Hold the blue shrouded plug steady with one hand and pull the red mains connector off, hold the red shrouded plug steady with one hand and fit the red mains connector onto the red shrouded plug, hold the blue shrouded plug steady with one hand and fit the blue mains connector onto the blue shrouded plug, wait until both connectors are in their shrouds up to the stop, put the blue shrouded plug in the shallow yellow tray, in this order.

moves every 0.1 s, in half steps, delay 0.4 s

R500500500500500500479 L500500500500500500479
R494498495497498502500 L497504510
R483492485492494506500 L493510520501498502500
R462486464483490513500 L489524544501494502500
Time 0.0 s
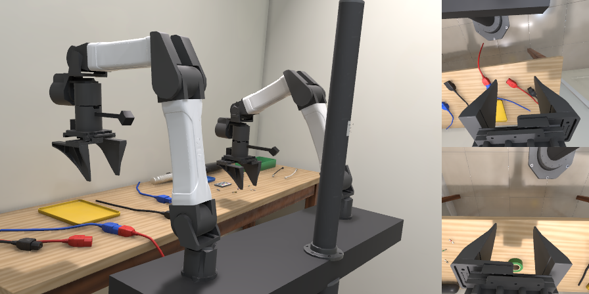C509 R529596634499600500436500424075 L439564499498600500435499424075

R438480439470486523500 L482544572498490501500
R419476414459482532500 L480560599497488500500
R407470395451478538500 L481572616497486500500
R398464387447476543500 L481578626497484500500
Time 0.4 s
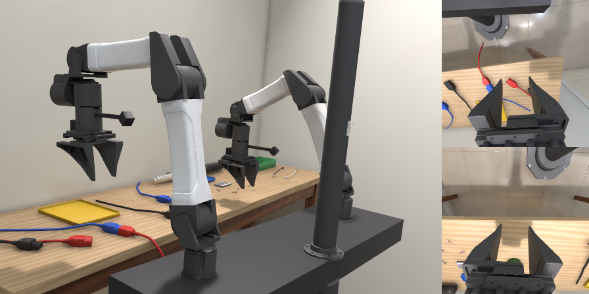C509 R528595632498600497437496423054 L439565501498600500436499423054

R392460386447476546500 L482580630497482500500
R391456385446476544500 L484584631496482498500
R391456385446478544500 L490584629495482494500
R391456382443478544500 L494582623495484494500
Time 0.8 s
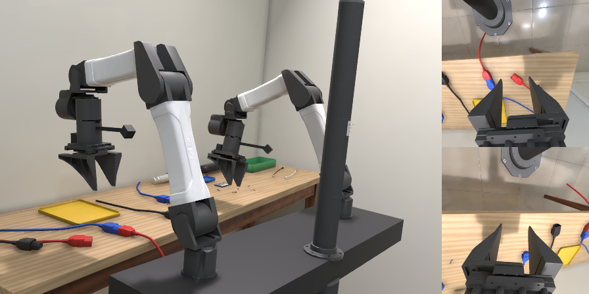C509 R514590618480594473448466421054 L436575517499600499442499419054

R393458381443476544500 L497580614495484494500
R398458384445476543500 L501566587494488495500
R401460392447478543500 L504550558492492493500
R418464407452480537500 L506534531
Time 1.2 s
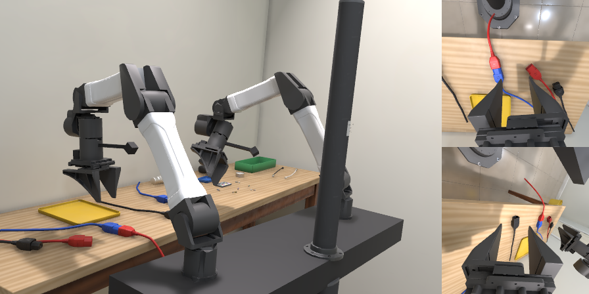C509 R496583599463573442471432432054 L434588539500600499451499413054

R438470426464482528500
R462480451475486517500
R480488470 L505502504
R491496485
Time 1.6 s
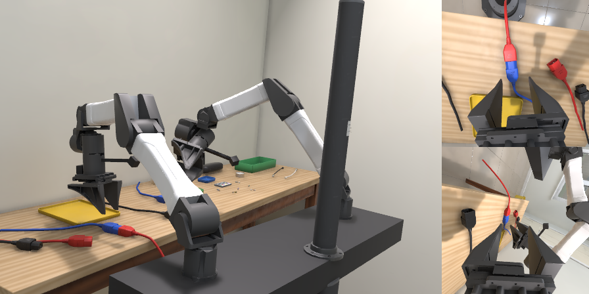C509 R479576580457540419500410456054 L432598554501600498457499410054

hold
hold
hold
R496502495
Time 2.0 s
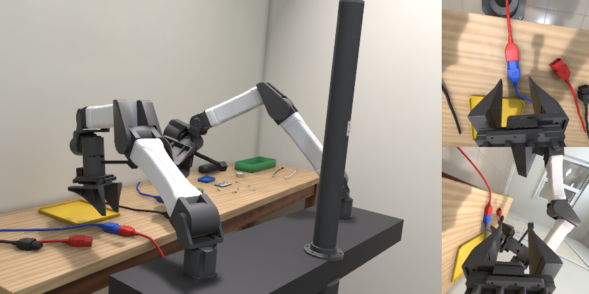C509 R473572572459525412512406468054 L433600554503600495457497410054

L501502504501500502500
L501506502501500502500
L506522501504500502500
L513534500506498501500
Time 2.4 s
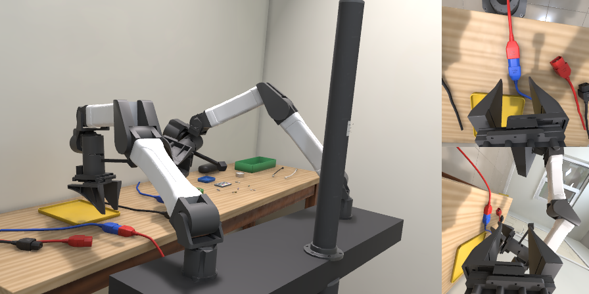C509 R473572572459525412512406468054 L433600554503600496457497410054

L512538503508498504500
L509536508
L506528508508500504500
L505516506
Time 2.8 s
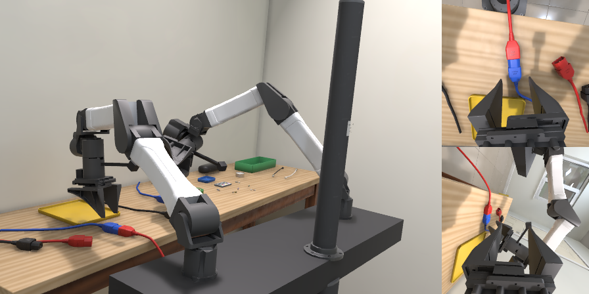C509 R473572572459525412512406468054 L433603554503600495457497410054

hold
hold
L503488508507500502460
L503488508507500502460
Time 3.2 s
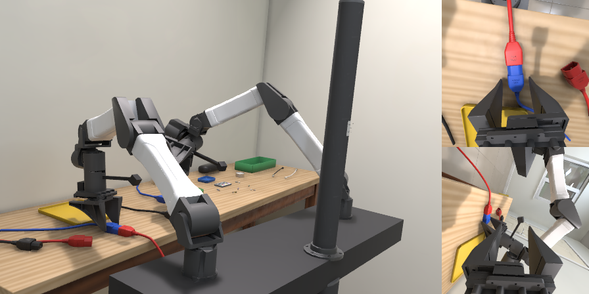C509 R473572572459525412512406468054 L434611554502600497458499409054

L502490509504500502460
L502490509
hold
hold
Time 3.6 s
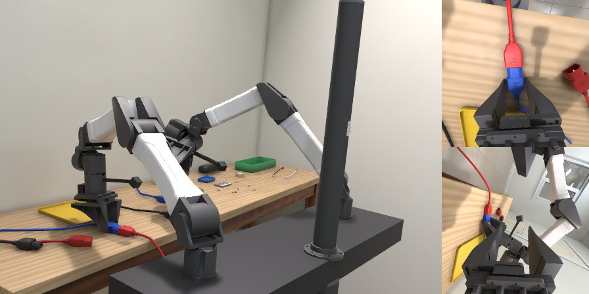C509 R473572572459525412512406468054 L435612554502600498458499409031

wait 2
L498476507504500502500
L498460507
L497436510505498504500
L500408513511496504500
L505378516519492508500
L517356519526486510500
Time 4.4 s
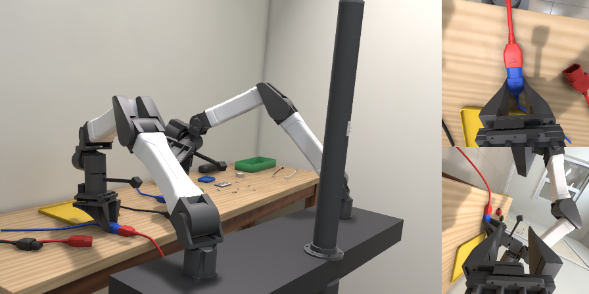C509 R473572572459525412512406468054 L435612554502600498458499409029

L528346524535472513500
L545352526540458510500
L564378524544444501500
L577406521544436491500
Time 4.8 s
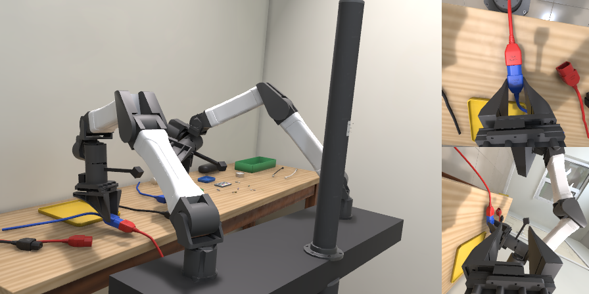C509 R473572572459525412512406468054 L435602554501600501460501408031

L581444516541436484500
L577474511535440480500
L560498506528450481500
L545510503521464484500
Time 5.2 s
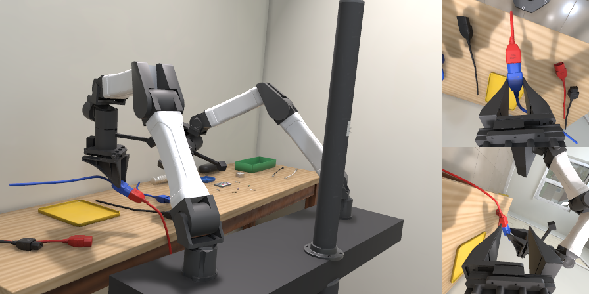C509 R473572572459525412512406468054 L441579558492598521480519404029

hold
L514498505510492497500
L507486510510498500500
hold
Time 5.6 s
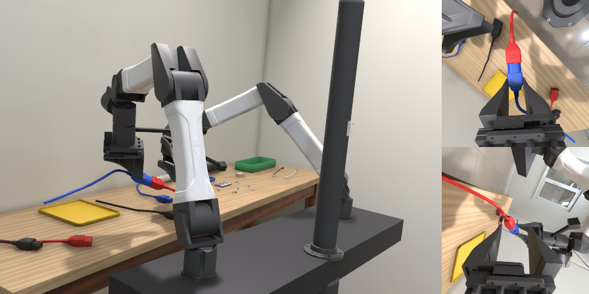C509 R473572572459525412512406468054 L453574560491593535518536409029

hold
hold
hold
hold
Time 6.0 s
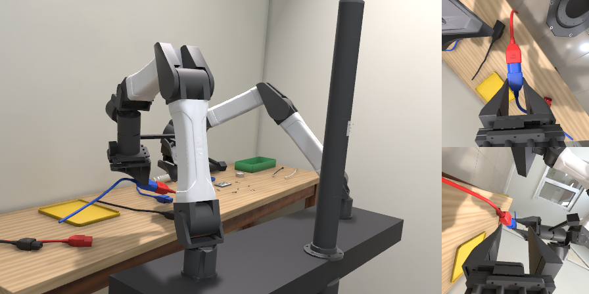C509 R473572572459525412512406468054 L455576559491592537528538412029

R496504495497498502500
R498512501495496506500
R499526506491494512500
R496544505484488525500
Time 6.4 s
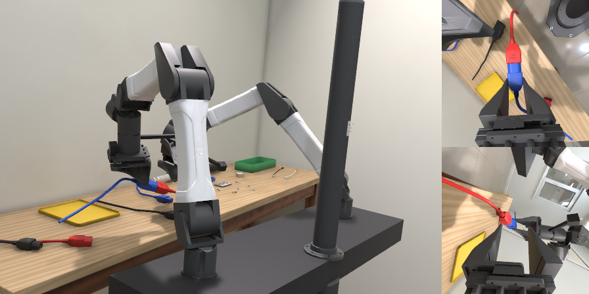C509 R473572572459525412512406468054 L455576559491592537528538412029

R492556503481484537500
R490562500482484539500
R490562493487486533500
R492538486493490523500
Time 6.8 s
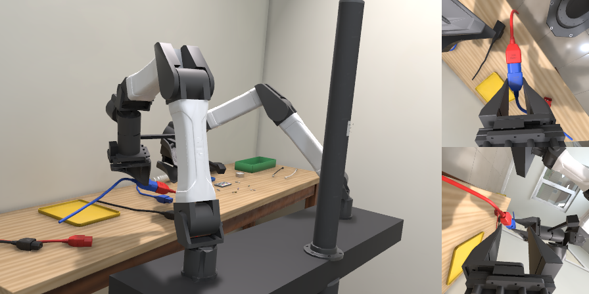C509 R472573572460521411517406471054 L455576559491592537528538412029

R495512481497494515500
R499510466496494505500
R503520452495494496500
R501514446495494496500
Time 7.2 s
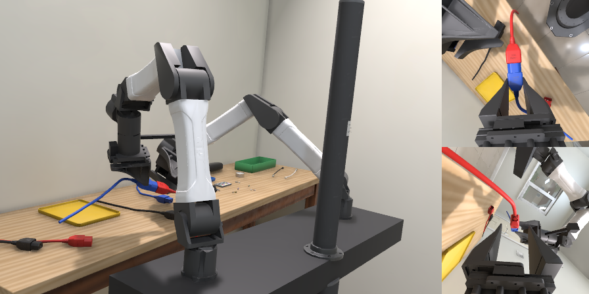C509 R470582572466505406539410481054 L456576559491592537528538412029

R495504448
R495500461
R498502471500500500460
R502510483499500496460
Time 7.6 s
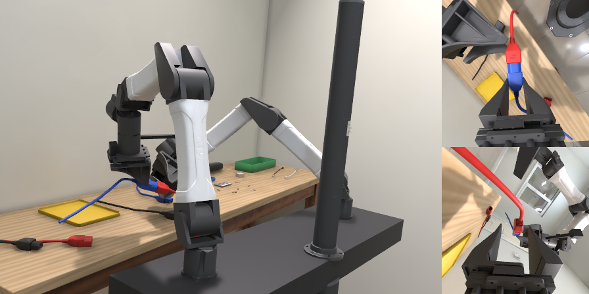C509 R469585567469503405542411483054 L456576559491592537528538412029

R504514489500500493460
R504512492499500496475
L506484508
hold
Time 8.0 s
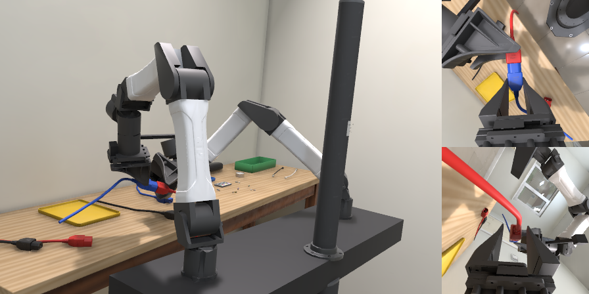C509 R467583561469502405544412484036 L456576559491592537528538412029

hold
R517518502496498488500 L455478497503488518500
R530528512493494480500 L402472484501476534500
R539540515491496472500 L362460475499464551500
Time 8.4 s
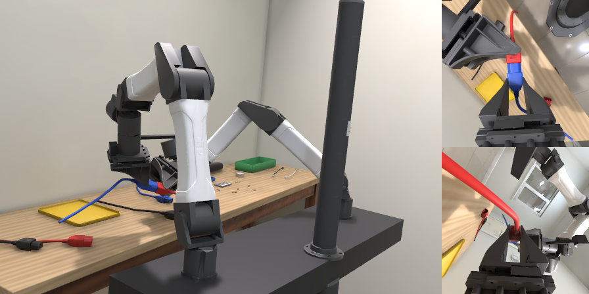C509 R468584561469502405544412484021 L455577559491592537528538412029

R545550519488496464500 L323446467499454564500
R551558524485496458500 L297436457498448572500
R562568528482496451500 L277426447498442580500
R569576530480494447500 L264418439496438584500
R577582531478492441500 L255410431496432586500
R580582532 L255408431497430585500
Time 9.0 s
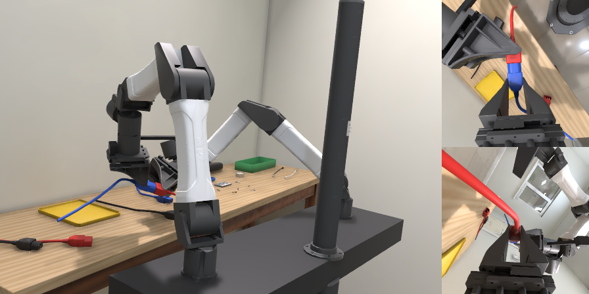C509 R467584561467503406542411482021 L452577558486593535529537412029

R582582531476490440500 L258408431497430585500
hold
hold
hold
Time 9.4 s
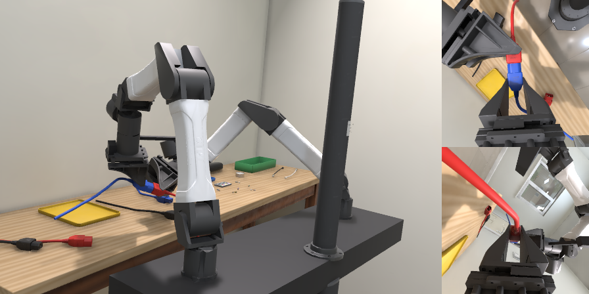C509 R465584562464503407543412480021 L450577557482592534528538412029

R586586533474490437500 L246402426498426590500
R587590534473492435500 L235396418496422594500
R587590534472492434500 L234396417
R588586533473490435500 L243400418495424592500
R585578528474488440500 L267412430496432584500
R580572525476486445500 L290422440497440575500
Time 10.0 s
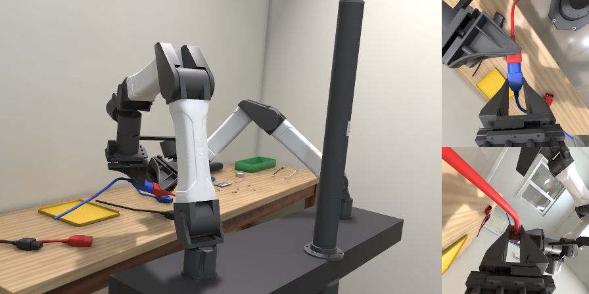C509 R465585562464504407543412480021 L449577557482592534528538412029

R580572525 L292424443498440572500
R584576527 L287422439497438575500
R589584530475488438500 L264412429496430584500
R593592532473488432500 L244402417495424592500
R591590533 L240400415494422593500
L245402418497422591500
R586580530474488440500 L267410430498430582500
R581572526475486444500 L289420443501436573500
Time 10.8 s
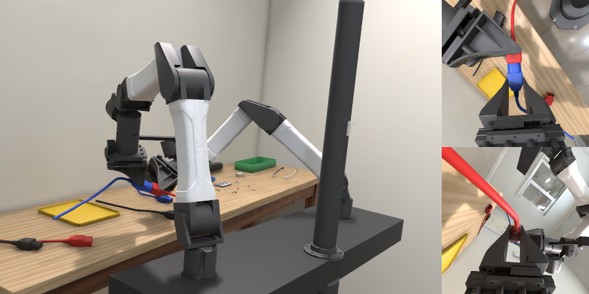C509 R465584562463504407543412479021 L449577558482592535528539412029

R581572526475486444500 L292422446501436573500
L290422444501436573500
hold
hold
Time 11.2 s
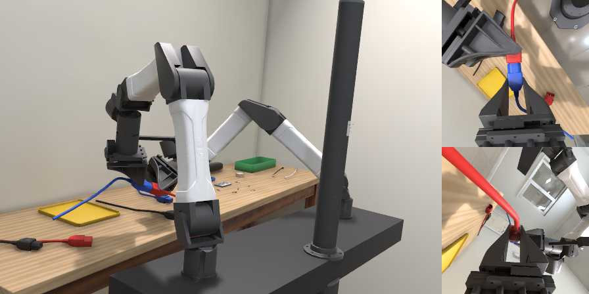C509 R464584562463504407544413479021 L449577558482592535528539412029

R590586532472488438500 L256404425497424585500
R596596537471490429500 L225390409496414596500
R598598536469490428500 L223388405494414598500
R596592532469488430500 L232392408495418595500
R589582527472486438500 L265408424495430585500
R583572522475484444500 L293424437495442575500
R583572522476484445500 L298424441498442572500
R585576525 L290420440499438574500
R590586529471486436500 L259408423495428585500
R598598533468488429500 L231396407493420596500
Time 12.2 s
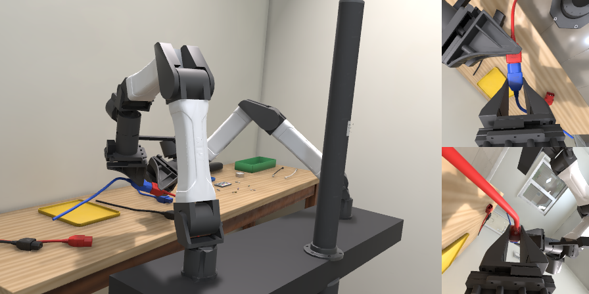C509 R464584562462504407543412478021 L449577558481592535528539412029

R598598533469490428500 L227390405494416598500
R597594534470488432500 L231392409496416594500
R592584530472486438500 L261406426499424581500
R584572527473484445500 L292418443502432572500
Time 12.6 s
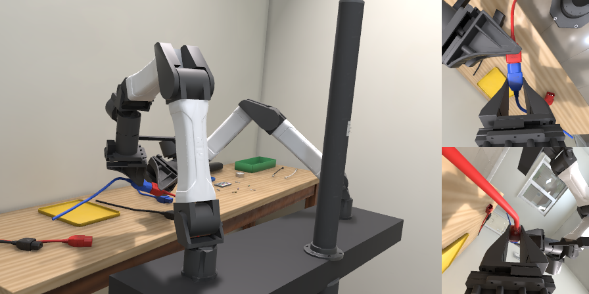C509 R464584562463504407543412478021 L449577558481592535527539412029

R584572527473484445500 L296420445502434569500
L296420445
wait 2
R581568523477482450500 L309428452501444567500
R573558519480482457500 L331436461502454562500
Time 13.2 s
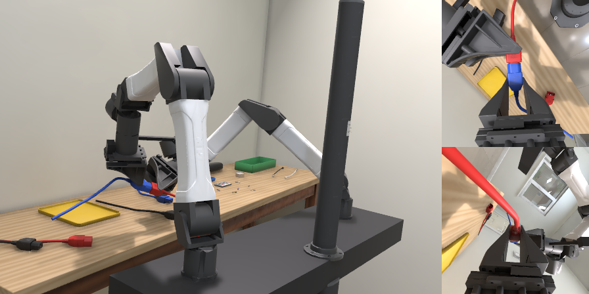C509 R464584562462504408543413478021 L449577558481592535527539412029

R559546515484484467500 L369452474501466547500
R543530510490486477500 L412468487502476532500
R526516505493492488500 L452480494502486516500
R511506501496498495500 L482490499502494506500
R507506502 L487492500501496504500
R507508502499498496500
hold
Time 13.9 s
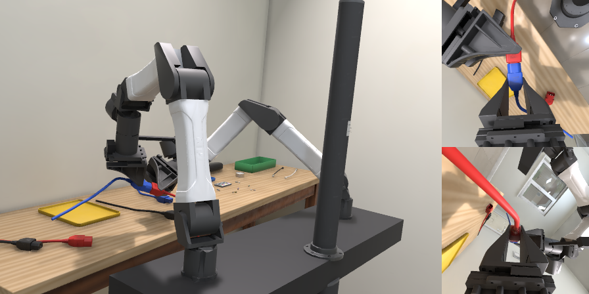C509 R464583562462504408545414478021 L450577558482592536526539412029

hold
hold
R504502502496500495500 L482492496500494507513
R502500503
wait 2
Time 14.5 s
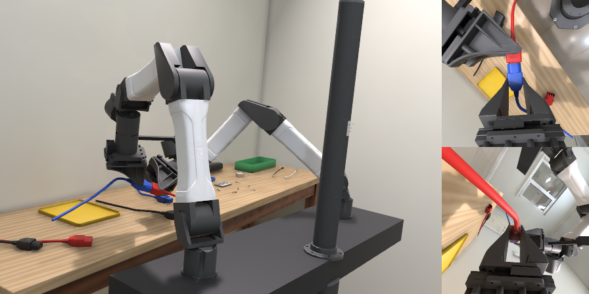C509 R464584561462504407546414477021 L451577559484592537526540412029

L487492500
L496496505502494509500
L505500509501494514500
L505504509501494517500
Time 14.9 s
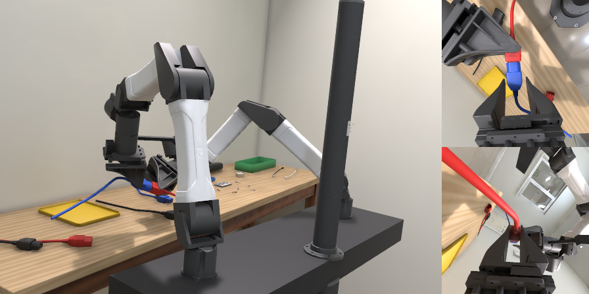C509 R464584561462504408544413478021 L450577559483592536526539412042

L506504508501494517500
L504502505500496513500
hold
hold
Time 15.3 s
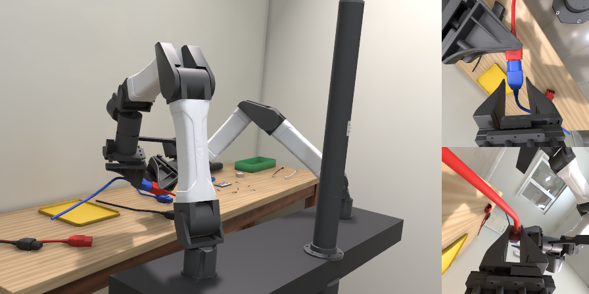C509 R464584561462504408544413478021 L450577559477591535526540412042

hold
L501494502504500502460
L501494502504500502460
L501494502502500503465
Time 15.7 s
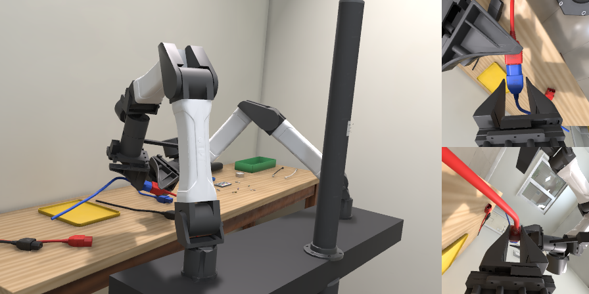C509 R464584561462504408544413478021 L451579560472590534525541412042

hold
hold
hold
hold
hold
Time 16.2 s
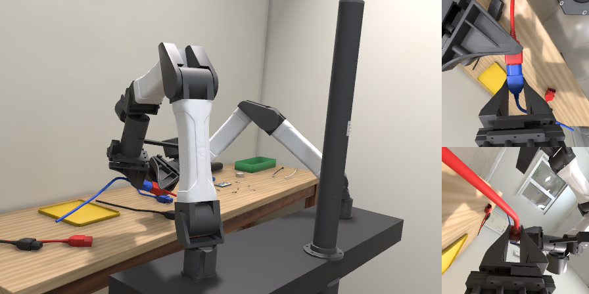C509 R464584561462504408544413478021 L451578560472590534525541413029

hold
hold
hold
R529512505494488492500 L447480490502486519500
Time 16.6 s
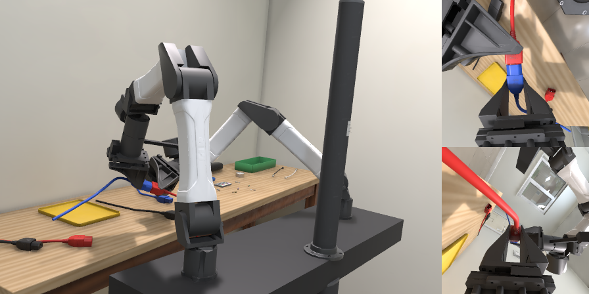C509 R464584561462504408544413478021 L451579560471590534525541412029

R552522508488480481500 L396464479501472537500
R563534512485480474500 L356444467500458553500
R570544519483482465500 L315426453501444567500
R573550522481482459500 L288412438500436578500
R578558523479484453500 L264400427499430587500
R584566527477484447500 L250388418498422592500
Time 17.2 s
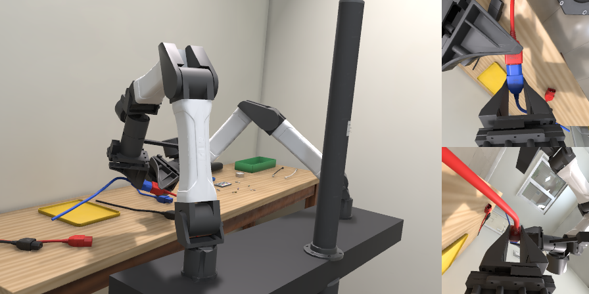C509 R465585561463504407542412479021 L449578559470590533526541413029

R591574526476482443500 L240380408498416595500
R594578526475482441500 L240376408499414594500
hold
L244378407499416594500
